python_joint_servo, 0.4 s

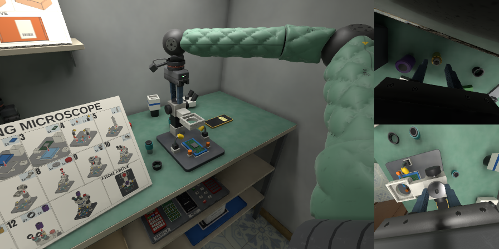R joints 128 62 -121 107 107 -88 -49, 721 -405 1005, 0 0 -100, 100 -1 0, 40. L joints 95 29 -95 69 -85 89 -135, 980 182 890, 0 0 -100, 9 -100 0, 43. Torso joints 514. Base. Camera 138 -53 1296, 70 -49 -52, -57 -82 0
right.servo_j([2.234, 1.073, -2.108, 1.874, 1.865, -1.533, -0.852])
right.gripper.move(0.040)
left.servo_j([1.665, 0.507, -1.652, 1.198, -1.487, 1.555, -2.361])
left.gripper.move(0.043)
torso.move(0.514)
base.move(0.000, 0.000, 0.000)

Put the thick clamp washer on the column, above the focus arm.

right.servo_j([2.233, 1.074, -2.108, 1.876, 1.865, -1.532, -0.851])
right.gripper.move(0.054)
